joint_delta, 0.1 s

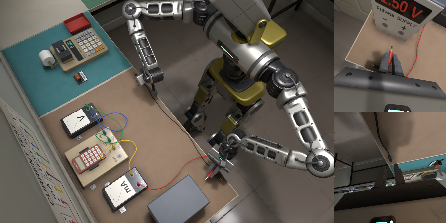R joints 84 44 -118 119 64 -104 -9, 334 -301 70, -1 -64 -77, 100 -1 -1, 21. L joints 85 72 -123 136 21 -66 -81, 374 284 72, 56 11 -82, 20 -98 0, 11. Torso joints 461. Base. Camera 703 400 1182, -28 -37 -89, -81 59 1

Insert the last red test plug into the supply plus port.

L505494494441508598417489
